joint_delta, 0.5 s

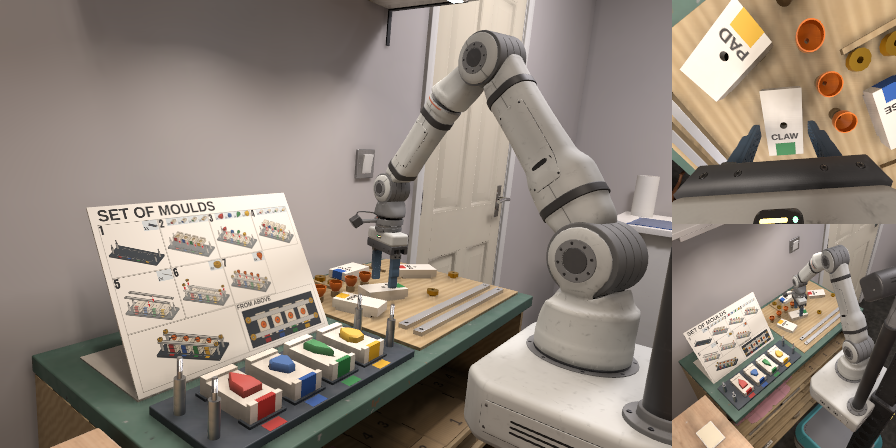R joints 15 33 109 0 37 -83, 547 -134 936, 0 0 -100, 92 -39 0, 67. Torso joints 545. Base. Camera -123 848 1286, 64 -75 -18, -75 -66 6

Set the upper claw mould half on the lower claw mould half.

R499521504500475506500 B500500500
